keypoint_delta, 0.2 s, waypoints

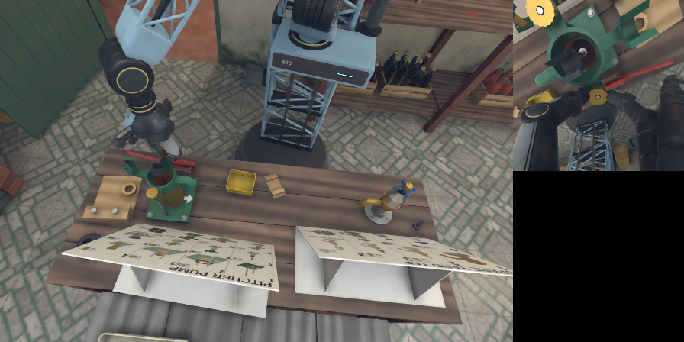R -234 601 412, -1 100 0, -79 -1 61, 22, tips 0 -25 175, 30 104 173, 0 21 178, -30 106 172. Base. Camera 780, 4 86 51, 100 -5 0

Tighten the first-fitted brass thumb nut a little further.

R500498499490501505511501495t500499500i500501500m500500500r500501500
